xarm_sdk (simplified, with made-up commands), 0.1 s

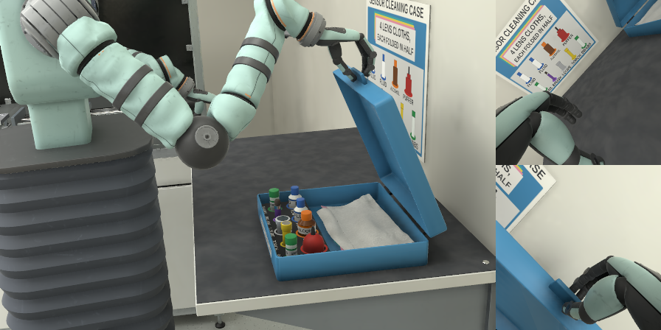R 554 -206 348, 36 -4 -93, 93 -10 36, 12, tips 13 27 105, 18 52 105, 4 52 105. L 337 304 133, 18 -2 -98, -98 11 -18, 59, tips 12 -4 104, 18 -75 105, 3 -75 105. Base. Camera 120 -1289 591, 18 92 -34, 98 -21 -7
right.set_servo_cartesian([554.1, -206.3, 347.8, 158.8, 0.3, 83.7])
right.set_gripper_position(125)
right.move_thumb(12.8, 27.3, 104.8)
right.move_index(17.8, 51.8, 105.3)
right.move_middle(3.6, 51.7, 105.0)
left.set_servo_cartesian([337.0, 303.8, 132.8, -169.7, -0.1, -96.4])
left.set_gripper_position(621)
left.move_thumb(12.3, -3.8, 104.5)
left.move_index(17.9, -75.2, 105.3)
left.move_middle(3.0, -75.4, 105.5)
base.move(0.0, 0.0, 0.0)

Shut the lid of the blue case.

right.set_servo_cartesian([538.7, -204.5, 342.8, 156.7, 0.0, 84.0])
right.set_gripper_position(123)
right.move_thumb(12.9, 27.3, 104.8)
right.move_middle(3.6, 51.4, 104.9)
left.set_servo_cartesian([336.9, 303.8, 132.6, -169.7, -0.1, -96.3])
left.set_gripper_position(626)
left.move_thumb(12.4, -4.3, 104.4)
left.move_index(17.9, -75.5, 105.3)
left.move_middle(3.0, -75.6, 105.5)
base.move(0.0, 0.1, 0.0)
